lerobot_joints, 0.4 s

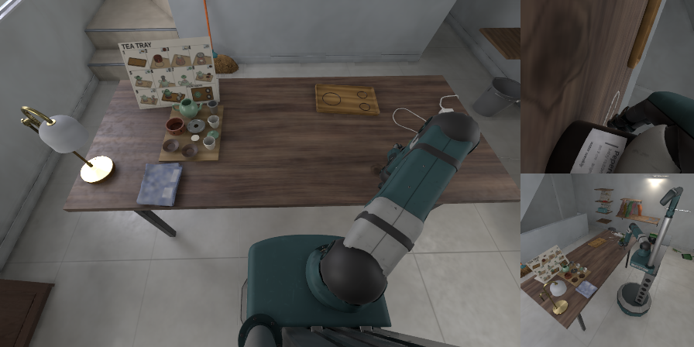R joints 41 68 97 -54 -73, 539 -458 42, 13 -88 -46, 99 15 0, 96, tips 15 -12 123, 21 105 124, 4 107 126. Torso joints 663. Base. Head 0 60. Camera 7 173 848, 50 0 -87, 0 -100 0
{"j1.pos": 41.3, "j2.pos": 68.3, "j3.pos": 97.2, "j4.pos": -53.6, "j5.pos": -72.7, "grip.pos": 100, "thumb_x.pos": 15.5, "thumb_y.pos": -12.1, "thumb_z.pos": 123.0, "index_x.pos": 21.0, "index_y.pos": 105.5, "index_z.pos": 124.3, "middle_x.pos": 3.9, "middle_y.pos": 106.9, "middle_z.pos": 125.5, "t1.pos": 662.6, "forward.pos": 0.0, "left.pos": 0.0, "turn_left.pos": 0.0, "pan.pos": 0.1, "tilt.pos": 60.0}

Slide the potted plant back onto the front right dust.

{"j1.pos": 41.2, "j2.pos": 68.2, "j3.pos": 97.3, "j4.pos": -53.7, "j5.pos": -72.6, "grip.pos": 79, "thumb_x.pos": 15.5, "thumb_y.pos": 4.6, "thumb_z.pos": 124.4, "index_x.pos": 20.9, "index_y.pos": 93.1, "index_z.pos": 125.6, "middle_x.pos": 3.9, "middle_y.pos": 93.9, "middle_z.pos": 125.5, "t1.pos": 662.6, "forward.pos": 0.0, "left.pos": 0.0, "turn_left.pos": 0.0, "pan.pos": 0.1, "tilt.pos": 60.0}
